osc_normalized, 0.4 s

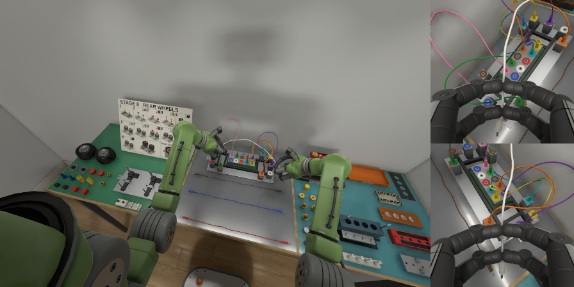R 582 -173 1000, 44 44 -78, 83 -53 17, 0, tips 18 -6 131, 18 6 132, -18 6 131, -18 -7 131. L 623 104 1020, 49 -41 -77, -79 -57 -19, 0, tips 18 7 132, 18 -6 132, -18 -6 132, -18 7 132. Base. Camera 111 16 1631, 65 14 -75, 21 -98 0

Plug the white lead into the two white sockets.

[0.178, 0.071, 0.125, 0.311, -0.121, -0.225, 1.00, 0.000, 0.000, 0.000, 0.000, 0.000, 0.000, 0.000, 0.000, 0.000, 0.000, 0.000, 0.000, 0.156, -0.210, 0.076, -0.321, -0.126, 0.263, 1.00, 0.000, -0.026, -0.019, 0.000, 0.038, -0.032, 0.000, 0.038, -0.032, 0.000, -0.038, -0.032, 0.000, 0.000, 0.000]
